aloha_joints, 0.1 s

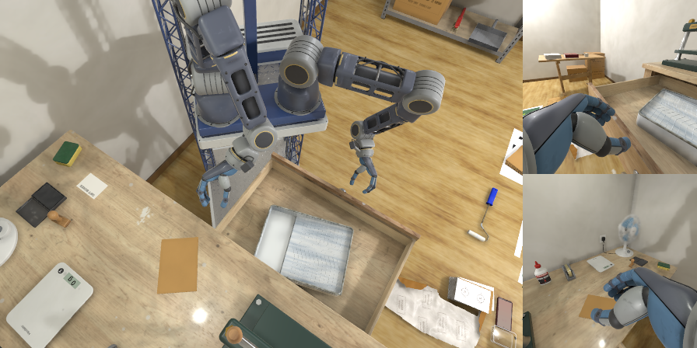R joints 5 17 25 141 98 -61 33, 586 -184 471, 68 -19 -71, -32 -95 -5, 33, tips 13 17 104, 18 62 105, 3 62 105, -10 63 102. L joints 59 85 -11 121 -63 -83 43, 457 336 129, 50 -59 -63, -78 -63 -3, 42, tips 13 -12 104, 18 -67 105, 3 -66 105, -10 -67 102. Torso joints 748. Camera 952 -121 1240, -48 8 -87, 18 98 -1
[1.032, 1.492, -0.198, 2.106, -1.092, -1.441, 0.756, 0.52, 0.013, -0.012, 0.104, 0.018, -0.067, 0.105, 0.003, -0.066, 0.105, -0.010, -0.067, 0.102, 0.090, 0.293, 0.440, 2.452, 1.702, -1.058, 0.569, 0.41, 0.013, 0.017, 0.104, 0.018, 0.062, 0.105, 0.003, 0.062, 0.105, -0.010, 0.063, 0.102, 0.748]

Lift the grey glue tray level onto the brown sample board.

[0.999, 1.444, -0.127, 2.150, -0.989, -1.417, 0.758, 0.52, 0.013, -0.012, 0.104, 0.017, -0.067, 0.105, 0.003, -0.067, 0.105, -0.010, -0.067, 0.102, 0.017, 0.473, 0.443, 2.442, 1.665, -1.136, 0.758, 0.41, 0.013, 0.016, 0.104, 0.018, 0.062, 0.105, 0.003, 0.063, 0.105, -0.010, 0.063, 0.102, 0.748]
